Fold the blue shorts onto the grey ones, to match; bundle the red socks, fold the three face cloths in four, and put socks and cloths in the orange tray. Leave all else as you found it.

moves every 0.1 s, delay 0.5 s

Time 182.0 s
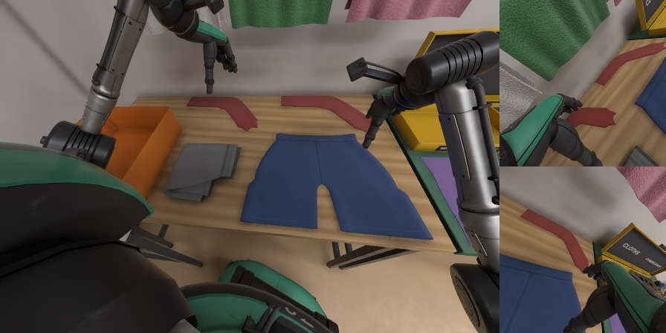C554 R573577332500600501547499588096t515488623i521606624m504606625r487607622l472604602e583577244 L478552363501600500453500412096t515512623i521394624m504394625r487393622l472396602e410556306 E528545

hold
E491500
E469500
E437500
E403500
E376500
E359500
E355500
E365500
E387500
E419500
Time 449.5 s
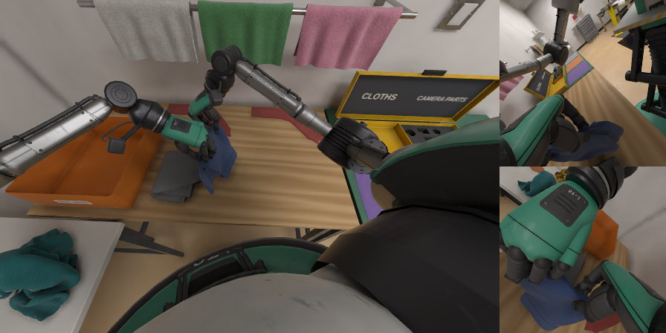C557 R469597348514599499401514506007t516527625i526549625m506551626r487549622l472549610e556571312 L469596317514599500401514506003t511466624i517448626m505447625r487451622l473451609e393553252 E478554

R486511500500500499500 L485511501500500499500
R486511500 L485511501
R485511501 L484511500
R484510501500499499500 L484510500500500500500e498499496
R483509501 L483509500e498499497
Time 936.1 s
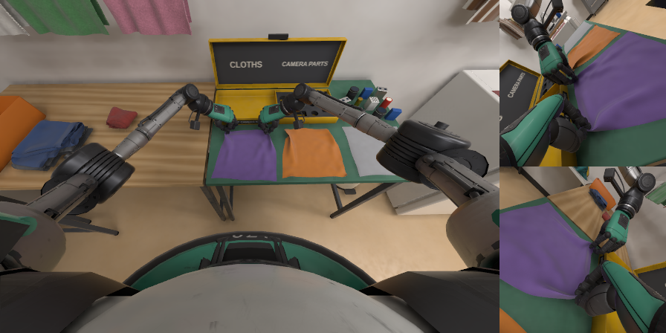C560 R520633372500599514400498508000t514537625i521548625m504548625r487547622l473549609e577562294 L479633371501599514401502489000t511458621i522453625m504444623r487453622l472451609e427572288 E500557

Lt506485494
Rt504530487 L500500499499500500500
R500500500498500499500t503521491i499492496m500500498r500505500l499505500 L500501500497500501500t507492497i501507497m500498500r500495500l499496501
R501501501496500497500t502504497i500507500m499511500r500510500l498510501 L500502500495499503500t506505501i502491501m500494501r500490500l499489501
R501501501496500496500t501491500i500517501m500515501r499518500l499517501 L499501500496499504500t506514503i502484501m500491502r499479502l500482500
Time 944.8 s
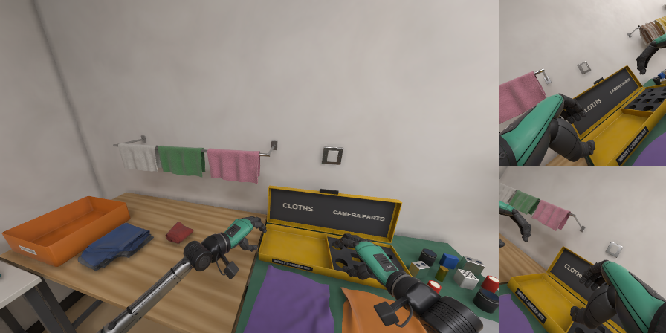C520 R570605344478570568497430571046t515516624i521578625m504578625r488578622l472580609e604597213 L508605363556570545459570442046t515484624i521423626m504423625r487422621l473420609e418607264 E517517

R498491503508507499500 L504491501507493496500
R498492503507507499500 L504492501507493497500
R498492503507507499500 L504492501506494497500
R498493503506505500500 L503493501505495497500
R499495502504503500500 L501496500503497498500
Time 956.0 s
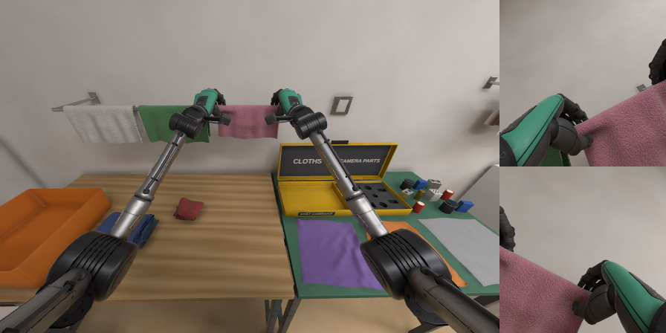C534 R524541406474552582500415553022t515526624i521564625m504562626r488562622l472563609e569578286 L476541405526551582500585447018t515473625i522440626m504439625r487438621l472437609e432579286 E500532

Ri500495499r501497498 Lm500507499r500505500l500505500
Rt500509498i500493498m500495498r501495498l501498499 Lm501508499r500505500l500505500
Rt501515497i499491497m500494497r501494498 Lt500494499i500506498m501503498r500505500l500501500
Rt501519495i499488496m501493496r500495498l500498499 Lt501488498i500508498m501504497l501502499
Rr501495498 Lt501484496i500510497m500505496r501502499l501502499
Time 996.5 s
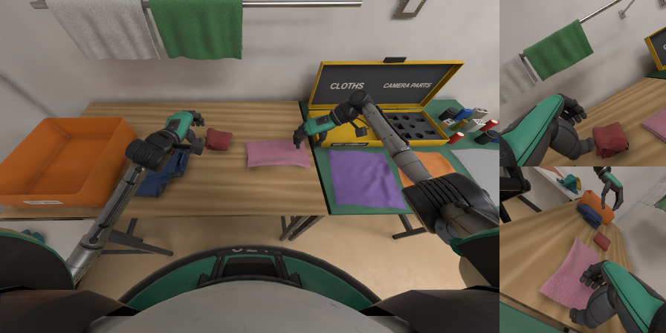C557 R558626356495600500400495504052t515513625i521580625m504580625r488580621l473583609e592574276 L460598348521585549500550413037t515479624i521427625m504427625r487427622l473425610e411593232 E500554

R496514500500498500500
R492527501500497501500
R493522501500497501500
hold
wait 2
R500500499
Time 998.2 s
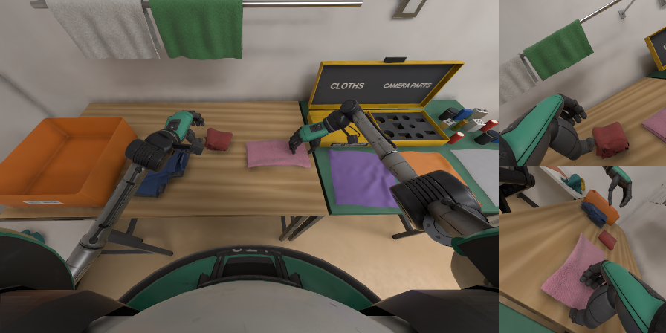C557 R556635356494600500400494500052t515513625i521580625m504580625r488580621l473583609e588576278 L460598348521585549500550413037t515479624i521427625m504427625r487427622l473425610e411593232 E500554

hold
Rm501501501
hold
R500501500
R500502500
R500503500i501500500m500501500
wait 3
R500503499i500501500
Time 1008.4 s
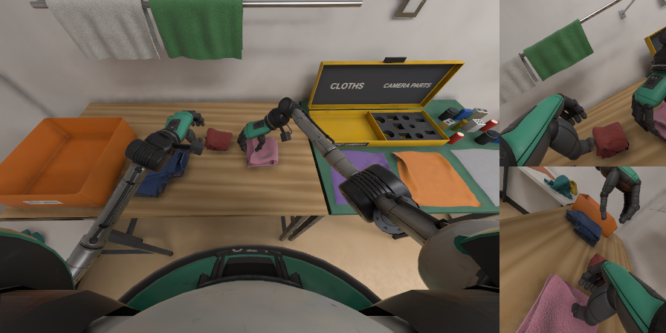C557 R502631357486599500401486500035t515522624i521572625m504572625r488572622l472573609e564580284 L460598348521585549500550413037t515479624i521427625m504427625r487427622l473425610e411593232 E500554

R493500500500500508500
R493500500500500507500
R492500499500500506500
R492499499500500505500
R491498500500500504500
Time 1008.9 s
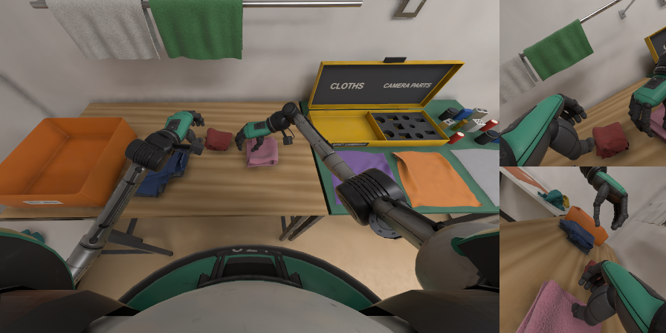C557 R498630357470595500405470500035t515522624i521572625m504572625r488572622l472573609e562581283 L460598348521585549500550413037t515479624i521427625m504427625r487427622l473425610e411593232 E500554

R490497500500500504500
R491495500
R493494500500500501500
R496491500
R498488500500501499500
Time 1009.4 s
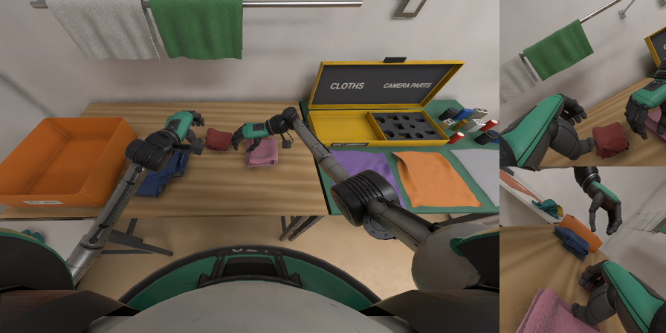C557 R494630357460591500409460500035t515522624i521572625m504572625r488572622l472573609e559581282 L460598348521585549500550413037t515479624i521427625m504427625r487427622l473425610e411594232 E500554

R500485500500501497500e509500499
R500482500500501496500
R500478500500502494500
R500478500500502494500
R500485500500502496500
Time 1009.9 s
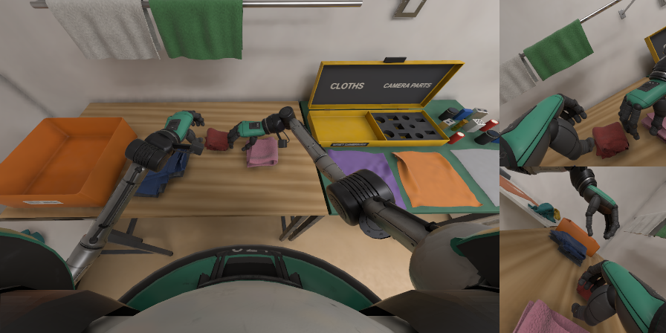C557 R490627357457590500410457500035t515522624i521572625m504572625r488572622l472573609e558582282 L460598348521585549500550413037t515479624i521427625m504427625r487427622l473425610e411593232 E500554

hold
hold
hold
hold
hold
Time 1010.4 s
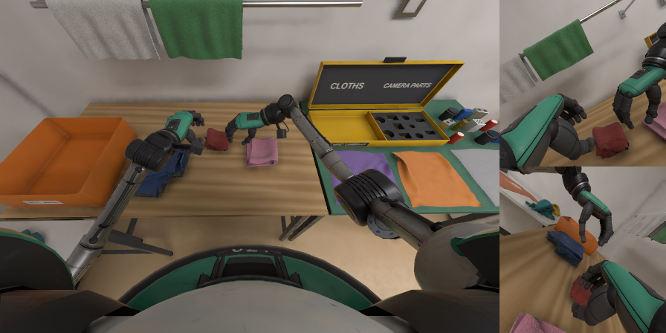C557 R490617357465594501406465503035t515522624i521572625m504572625r488572622l472573609e563581283 L460598348521585549500550413037t515479624i521427625m504427625r487427622l473425610e411593232 E500554

B497505500
B492513500
B487521499
B483528499
B480535499
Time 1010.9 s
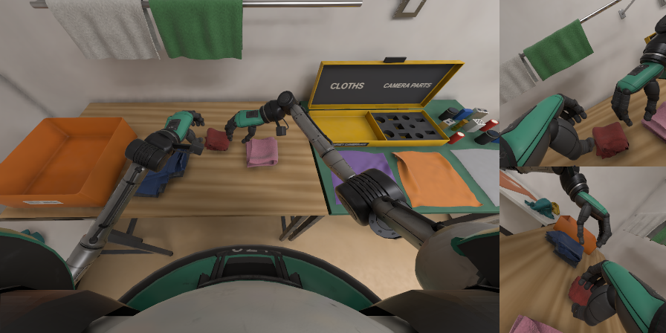C557 R490616357466594501406466504035t515522624i521572625m504572625r488572622l472573609e563581283 L460598348521585549500550413037t515479624i521427625m504427625r487427622l473425610e411593232 E500554

B478538499
B478537498
B479535498
B482531499
B486524500
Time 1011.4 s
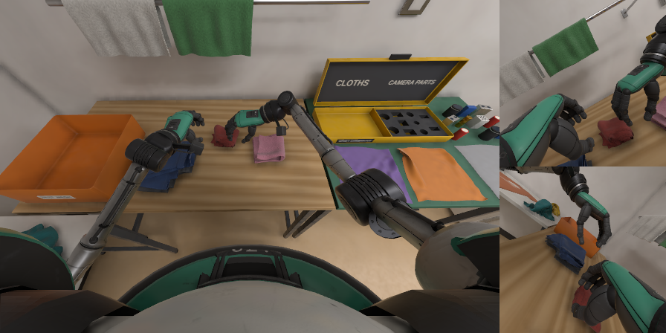C557 R490616357466594501406466504035t515522624i521572625m504572625r488572622l472573609e562581283 L460598348520585549500550413037t515479624i521427625m504427625r487427622l473425610e410594232 E500554

B491516500
hold
hold
hold
hold
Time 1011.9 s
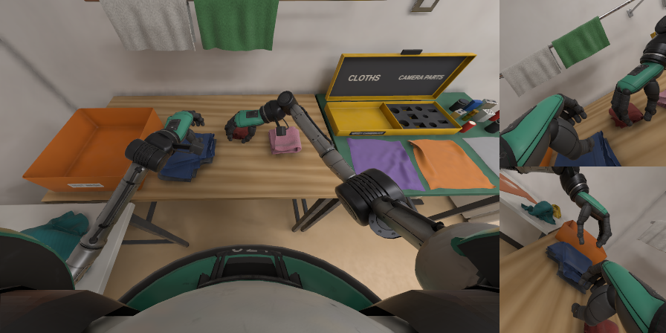C557 R490616357466594502406466504035t515522624i521572625m504572625r488572622l472573609e563581283 L460598349521585549500550413037t515479624i521427625m504427625r487427622l473425610e411594232 E500554

hold
hold
hold
hold
hold
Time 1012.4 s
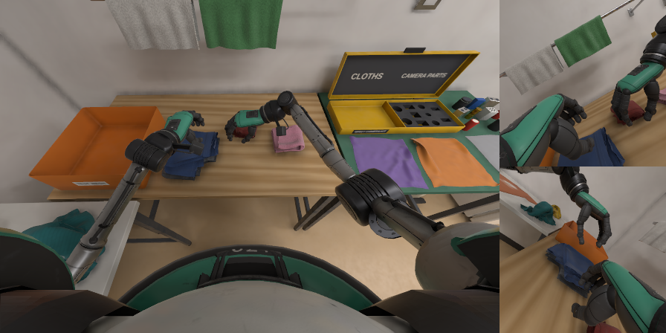C557 R490616357466594501406466504035t515522624i521572625m504572625r488572622l472573609e562581282 L460598348520585549500550413037t515479624i521427625m504427625r487427622l473425610e410593231 E500554

hold
hold
R503496500500503501500t500494500i500506500m500506500r500507500l500507500 L500495502501500500500t500505500i500495500m500495500r500495500l500494500
R507492500500506502500e514504494 L500490505
R510490500499508502500e520503493 L501487507502500500500t500504500
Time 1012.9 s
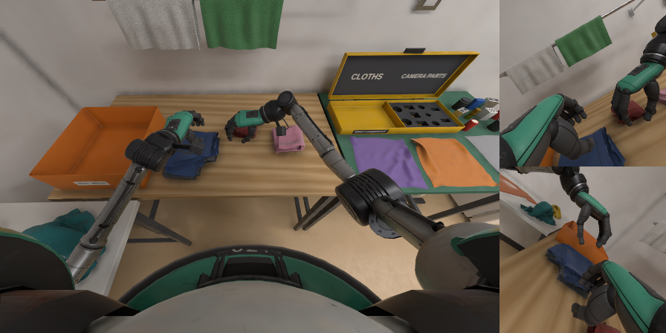C557 R490616357466594501406466504035t515522624i521572625m504572625r488572622l472573609e562581282 L460598348521585549500550413037t515479624i521427625m504427625r487427622l473425610e410593232 E500554

R511489500499509502500e519503492 L502487507503500501500r500498500
R511487501500510503500 L501486507503499501500
R510486502500510503500 L500485508
R510486502500510503500 L501484509502499500500
R511485503500511504500 L501483510503500500500
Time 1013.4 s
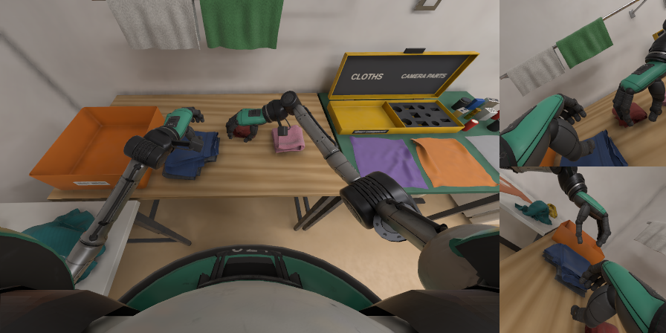C557 R492614357464593504407464511046t515517624i521578625m504577626r488578622l472580609e567582281 L460595350521584550500551414046t515484624i521423625m504423625r487423622l473420610e411593234 E500554

R512483504500511504500 L502482510503500501500
R513481504500512504500 L502481510503500501500
R512480505500512504500 L502480510503499500500
R512480505500512504500 L502480511504499500500
R511478506501513504500 L502479512504500500500
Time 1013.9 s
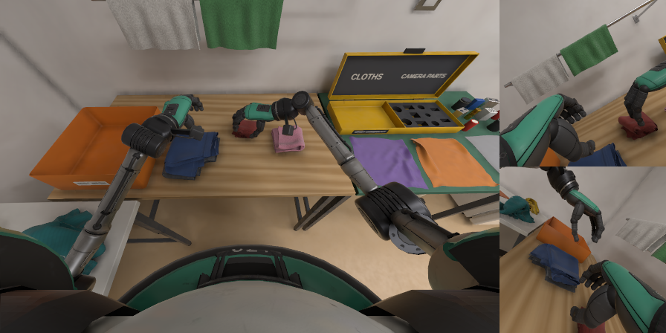C557 R498606358460591511413459528047t515516624i521578625m504578625r488579622l472580609e575585275 L461587355519582554500555417046t515484624i521422625m504423625r487422622l473420610e412594240 E500554

R511477506502513504500 L502478513503500501500
R510475507502513504500 L502478513503499501500
R511475507502513504500 L503478513504499500500
R510473508502513505500 L503476513504500500500
R509471508502513505500 L502475513504500500500
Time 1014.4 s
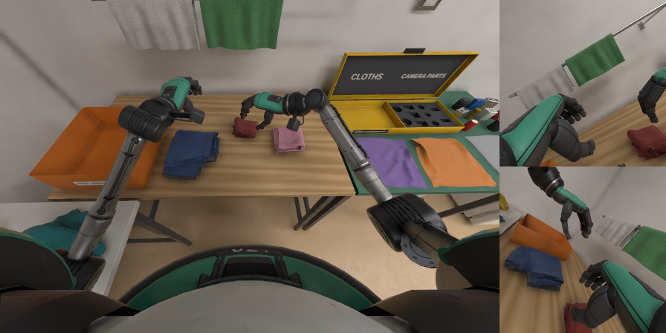C557 R504595361457588521425452546047t515516624i521578625m504578625r488579622l472580609e580586270 L462577361518579559500560420046t515484624i521422625m504423625r487422622l473420610e414593248 E500554

R508469509503514505500 L503475514504500500500
R509467511504514504500 L504475514504499500500
R509464513504514504500 L504473514504499501500
R509461515504514505500 L505472514504500501500
R508460516504514505500 L505473514503500500500
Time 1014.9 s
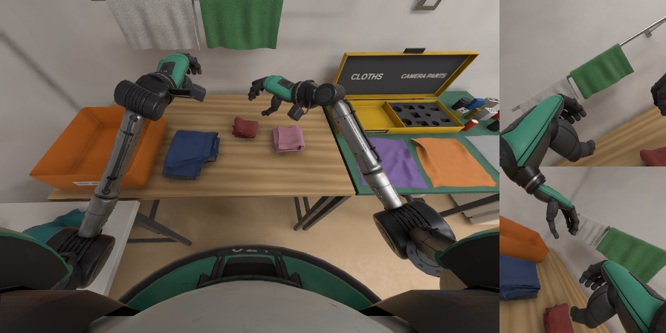C557 R510581366456583534442445560047t515516624i521578625m504578625r488579622l472580609e582587268 L463564368517575564500565424047t515484624i521422625m504423625r487422622l473420610e416591258 E500554

R507460516505514504500 L505473514503500500500
R506461517505514503500 L505473514504500500500
R505462518505513503500e485491518 L505475514504499500500
R505464518505512503500e492487519 L505477515504499500500e505487518
R504467518505510502500e493486518 L505478515503500500500e504486517
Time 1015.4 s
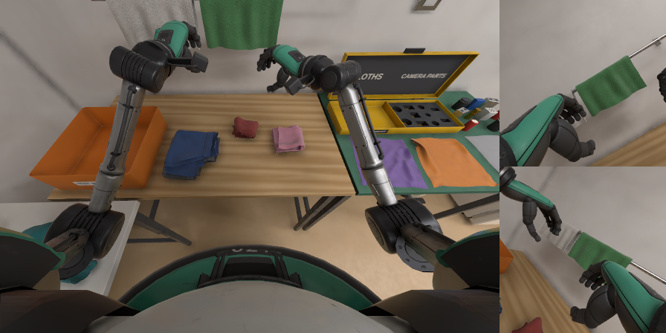C557 R515562374460576551465436568047t515516624i521578625m504578625r488579622l472580609e576587271 L465550376516571569500569428047t515484624i521422625m504423625r487422622l473420610e420586270 E500554

R502471518505509501500e497484518 L503479515503500500500
R501475517504508501500e499484517 L503482515503500500500
R501479516504508501500e500484515 L502485515
R500481516503507500500e500483514 L502487515502500500500
R499484516503505500500e497484513 L502488514503500500500
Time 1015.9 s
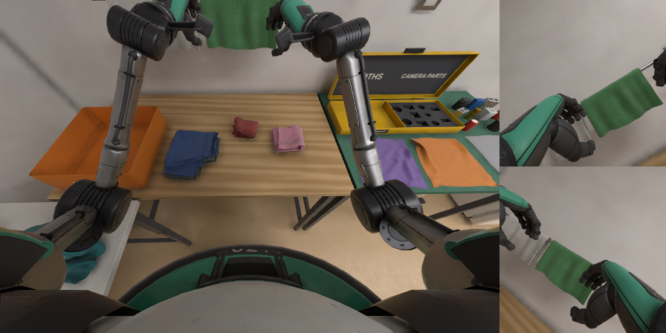C557 R518542383469569565484429568047t515516624i521578625m504578625r488579622l472580609e570582280 L468537384516567573500574432047t515484624i521422625m504423625r487422622l473420610e424580280 E500554

R499485516503505500500e498485512 L501489514
R499487516503505500500e500484511 L501490515502500500500
R500488515502504500500e499485510 L501490515
R500489515502503500500e500485509 L501491514502500500500
R500491514502503500500e502485509 L501493513
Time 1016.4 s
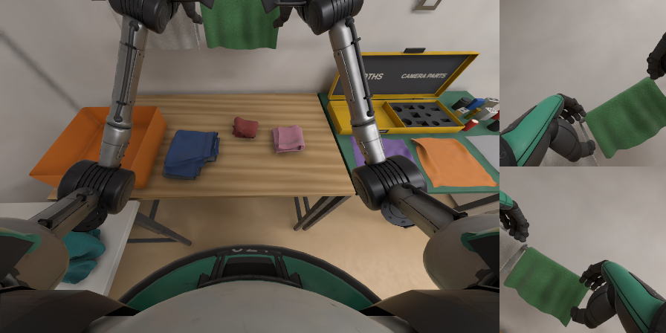C557 R519531393477565573493425565047t515516624i521578625m504578625r488579622l472580609e569573289 L469529392516564575500576435047t515484624i521422625m504423625r487422622l473420610e427574286 E500554

R500492513e500487508 L501494512
R500493512501502500500e496490506 L501494511501500500500
R499494512e496490506 L501495511
R499495510501501500500e499490505 L500496510
R500497506e500494503 L500498506501500500500
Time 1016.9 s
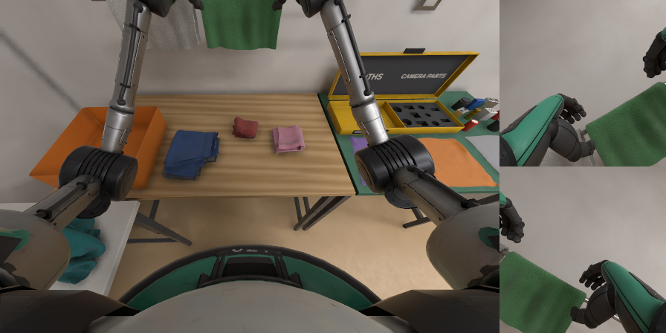C557 R519525401482562576498422563047t515516624i521578625m504578625r488579622l472580609e569565294 L470525400516562577500578437047t515484624i521422625m504423625r487422622l473420610e430569291 E500554

Re500498501
hold
hold
R500500500
R500501501 L500501501
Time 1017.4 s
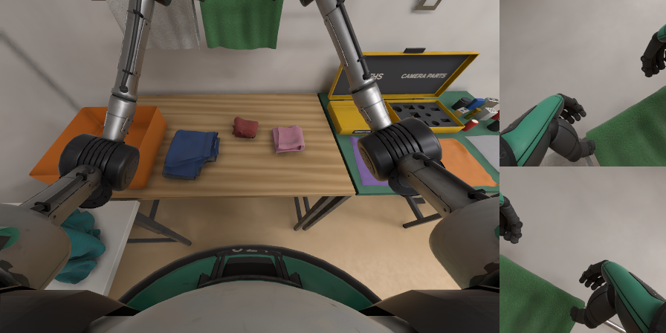C557 R519522407484561578499421562047t515516624i521578625m504578625r488579622l472580609e568559297 L470522405516561578500579438047t515484624i521422625m504423625r487422622l473420610e431565294 E500554

R501502503 L501502503
R501503504 L502503504
R502503504500501501500 L502503504
R502503504 L502503504500499500500
R501503504 L501503504
R501503504 L502503504
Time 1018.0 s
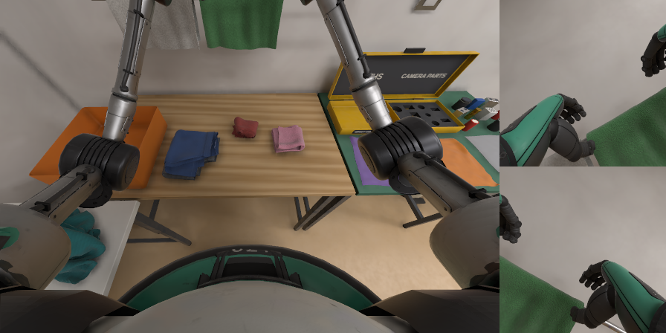C557 R519522407484561578499421562047t515516624i521578625m504578625r488579622l472580609e568559297 L470523406516561578500579439047t515484624i521422625m504423625r487422622l473420610e432565294 E500554

R501504504 L501503504
R501504504 L501503504
R501503504 L501503504
R501503504e503497501 L501503504
R501503504e504496501 L500503504e496497501
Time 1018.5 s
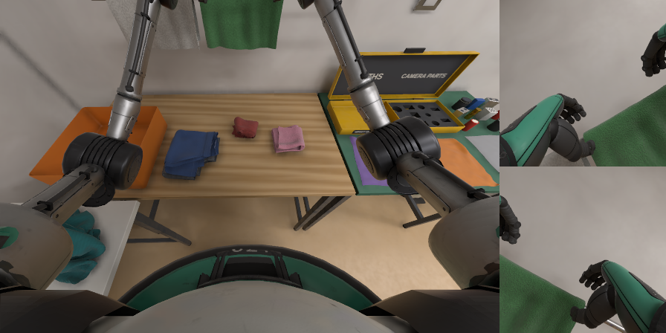C557 R519524410484561578500421562047t515516624i521578625m504578625r488579622l472580609e567559297 L471525408515561578500579438047t515484624i521422625m504423625r487422622l473420610e433565294 E500554

R501503504e503496501 L500504504e495496501
R500503504e502496501 L500503504e496496501
R500503504e502496501 L500503504e497497501
R500503504e501497501 L500503505e498497501
R500503504 L500503505
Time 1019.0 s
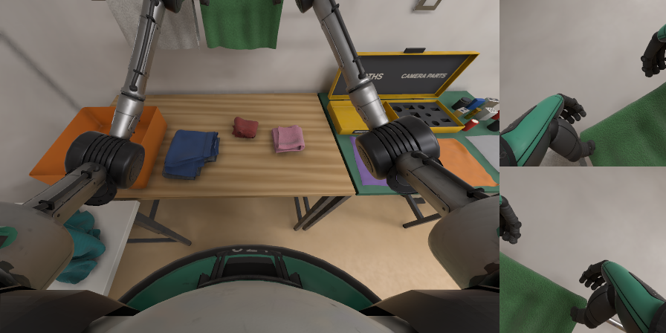C557 R520526412484561578500421562047t515516624i521578625m504578625r488579622l472580609e568559297 L472526411515561578500579438047t515484624i521422625m504423625r487422622l473420610e433564295 E500554

R500504505 L500503504
R500503504 L500504504
R500503504 L500503504
R499503504 L500503504
R499503504 L500503504
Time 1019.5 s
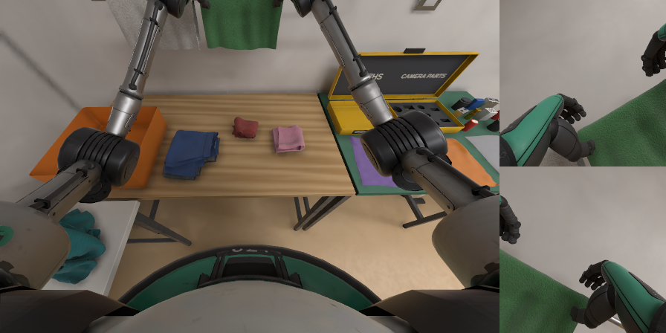C557 R520528414484561578500421562047t515516624i521578625m504578625r488579622l472580609e568557298 L472528413515561578500579439047t515484624i521422625m504423625r487422622l473420610e432563295 E500554

R500503504 L500503504
R501503504 L500503504
R500502504 L500502503
L500501502
hold
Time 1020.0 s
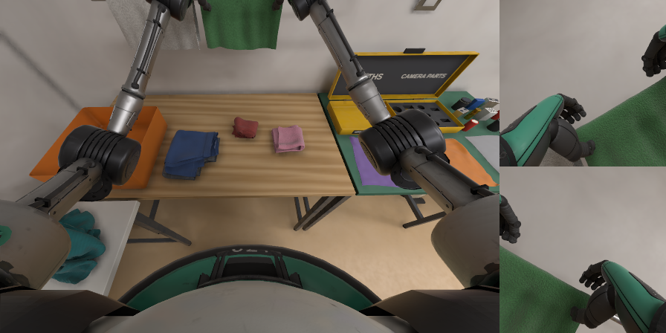C557 R520530417484561578500421562047t515516624i521578625m504578625r488579622l472580609e567557298 L472530416515561578500579438047t515484624i521422625m504423625r487422622l473420610e433562296 E500554

hold
hold
hold
hold
hold
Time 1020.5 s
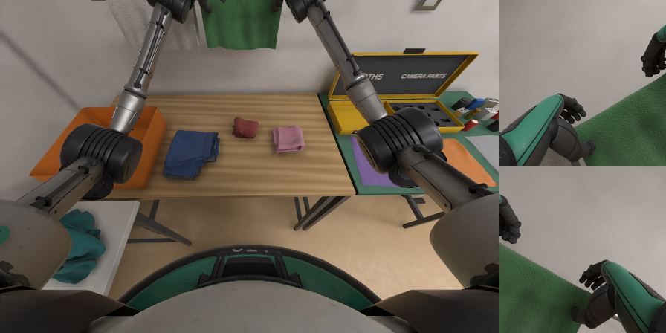C557 R520531419484561578500421562047t515516624i521578625m504578625r488579622l472580609e566556299 L472532417515561578500579438047t515484624i521422625m504423625r487422622l473420610e434562296 E500554

hold
hold
hold
hold
Rt500502500i500499500m500498500r500498500l500499500 Lt500498500i500501500m500501500r500502500
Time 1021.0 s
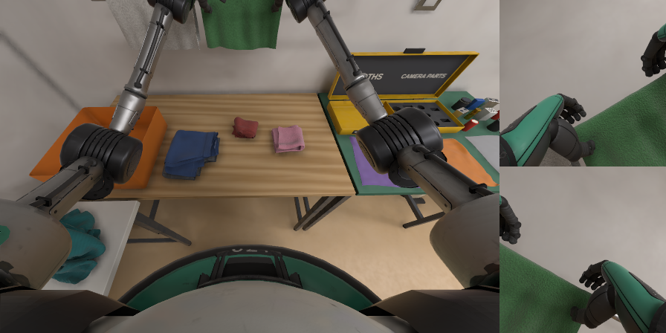C557 R520531419484561578500421562047t515516624i521578625m504578625r488579622l472580609e566556299 L472532417515561578500579439047t515484624i521422625m504423625r487422622l473420610e434562296 E500554

Rt500505500i500495500m500495500r500495500l500495500 Lt500495500i500504500m500505500r500505500l499503500
Rm500495500r500495500 Lt500495500r500505500
Rt500504500i500496500m500495500r500495500l500495500 Lt500495500i500504500m500505500r500505500
Rt500504500i500496500m500495500r500495500l500495500 Lt500496500i500504500m500505500r500505500l500503500
Ri500496500m500495500r500495500l500495500 Lt500496500i500504500m500505500r500506500l500503500
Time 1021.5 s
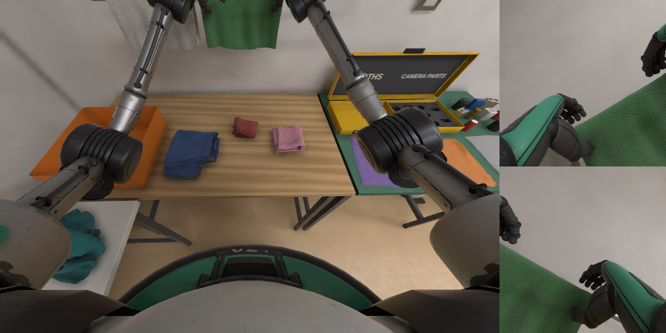C557 R520531419484561578500421562047t515516624i521578625m504578625r488579622l472580609e566556299 L472532417515561578500579439046t515484624i521422625m504423625r487422622l473420610e434562296 E500554

Rt500503500i500496500m500495500r500495500l500495500 Lt500496500i500504500m500505500r500505500l500504500
Rt500504500i500496500m500495500r500495500l500495500 Lt500496500i500504500m500505500r500506500l500504500
Rt500504500i500496500m500495500r500495500l500495500 Lt500496500i500504500m500505500r500506500l500504500
Rt500504500i500496500m500494500r500495500l500495500 Lt500496500i500504500m500505500r500506500l500505500
Rt500504500i500496500m500494500r500495500l500495500 Lt500496500i500504500m500505500r500506500l500505500
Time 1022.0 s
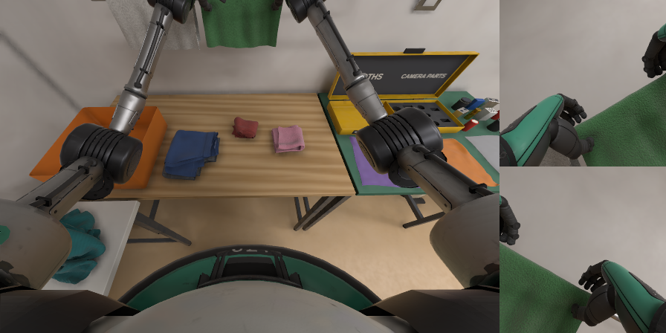C557 R520531419484561578500421562034t515522624i521572625m504570626r488571622l472573609e566556299 L472532417515561578500579439034t515478624i521428625m504430625r487429622l472423610e434562296 E500554

Rt500505500i500496500m500494500r500495500l500495500 Lt500495500i500504500m500505500r500506500l500505500
Rt500505500i500496500m500494499r500494500l500495500 Lt500495500i500504500m500505500r500506500l500506500
Rt500506500i500496500m500493499r500494500l500495500 Lt500494499i500504500m500506499r500507499l500506500
Rt500502499i500496500m500497498r500493499l500495500 Lt500493499i500505500m500507499r500508499l500506500
Ri500496500r500497499l500495500 Lt500497499i500505500m500505499r501504498l500506500
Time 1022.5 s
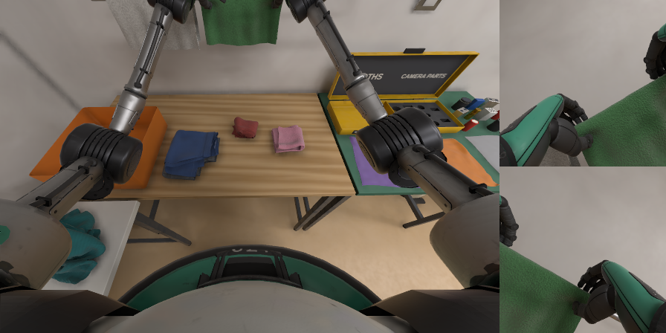C557 R520531419484561578500421562023t515526624i521565625m504563626r488564622l472566609e566556299 L472532417515561578500579439022t515473624i521434625m504437625r487438622l472430610e434562296 E500554

Ri500495500m500498498l500495500 Li500506500m500502499l500506500
Ri500495500l500495500 Li500507499l500506500
Ri500493500l500494500 Li500508499l500506499
Ri500492499m500499500l500495500 Lt500493498i500505498m501505498r500503499l500503499
Rt500505499i499495498m500498499l500501500 Lt501488497i499507497m501506498
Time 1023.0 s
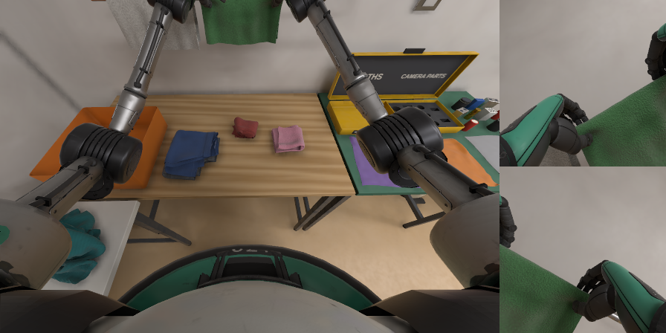C557 R520531419484561578500421562019t515526625i521560625m504561626r487560623l472558609e566556299 L472531417515561578500579439018t515472625i521439626m504440627r486442623l472439610e434562296 E500554

Rt500510498i499493497m501496499r500497499 Lt501484496i499509496m501507497l500501500
Rt500511498i499492497
Rt501512498 Lr501504499
Rt501513497i499491497m500496498r501496499
Rt501514497i499490497m500495498
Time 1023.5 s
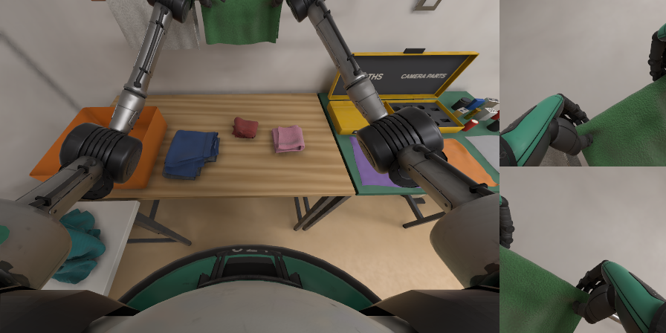C557 R520531419484561578500421561019t515526625i522558627m504561626r487560623l472550610e566556299 L472531417515560578500579439017t515472625i521440627m504440626r487442622l472446609e434562296 E500554

Ri499489496l500499500
hold
Rt501514496
Rr500496498 Lr500503499
hold
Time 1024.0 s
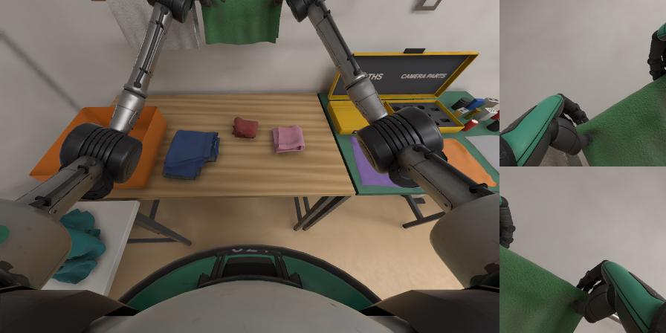C557 R520531419484561578500421562017t515528625i521559627m504560626r487560623l472553609e566556299 L472531417515561578500579439016t515471625i521440626m504440626r487443622l472446609e434562296 E500554

hold
hold
Rr501497499 Lm500506498
hold
hold
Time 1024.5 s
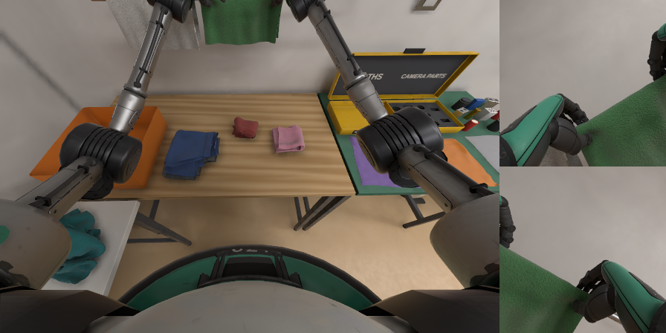C557 R520531419484561578500421562017t515528624i521559626m504560626r487560623l473552609e566556299 L472531417515561578500579439016t515471625i521440626m505440626r487443622l472446609e434562296 E500554

hold
hold
hold
hold
hold
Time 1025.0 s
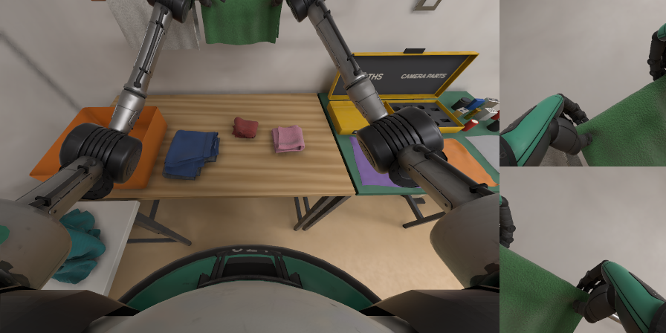C557 R520531419484561578500421562017t515528624i521559626m504560626r488560622l473552609e566556299 L472531417515560578500579439015t515471625i521441626m504440626r487444622l472446609e434562296 E500554

hold
hold
hold
hold
hold
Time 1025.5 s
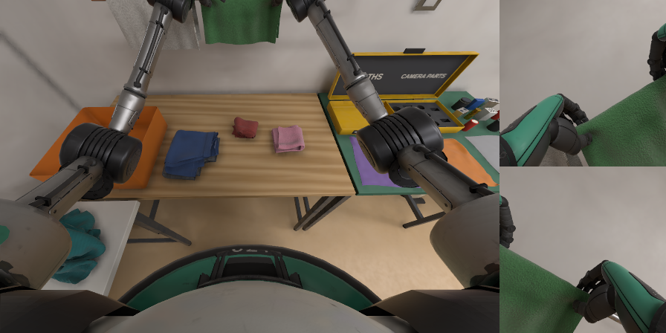C557 R520531419484561578500421562017t515528624i521559626m504560626r488560622l473552609e566556299 L472531417515561578500579439015t515471625i521441626m504440626r487444622l472446609e434562296 E500554

hold
hold
hold
hold
hold
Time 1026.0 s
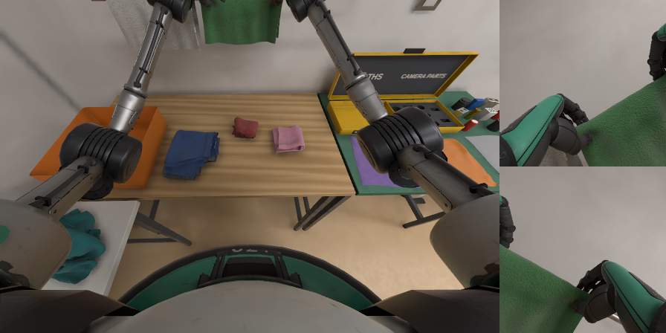C557 R520531419484561578500421562017t515528624i521559626m504560626r488560622l473552609e566556299 L472531417515561578500579439015t515471625i521441626m504440626r487444622l472446609e434562296 E500554

hold
R501501500 L500501499
R501501499 L500500499
R501500498 L500499498
R501499498t501514497 L500499497
R501499497 L499498497r501503499
R501498497 L499498496
R501498497 L499497496
